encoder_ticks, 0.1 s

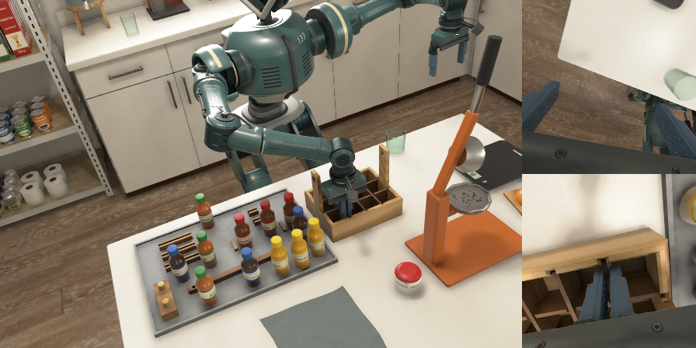R joints 91 23 -108 83 -87 72 68, 510 -97 808, 1 0 -100, -16 -99 -1, 5. L joints 5 95 10 111 101 -101 23, 345 443 999, 0 0 -100, 0 -100 0, 110. Torso joints 334. Base. Camera 1293 -668 1720, -73 32 -61, 50 85 -15
3080,2310,815,2987,1055,2864,2822,5,2105,3134,2157,3314,3192,893,2305,110,334,0,0,2048

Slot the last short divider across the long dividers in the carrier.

3080,2310,815,2988,1055,2864,2823,16,2105,3134,2157,3314,3192,893,2305,110,334,0,0,2048
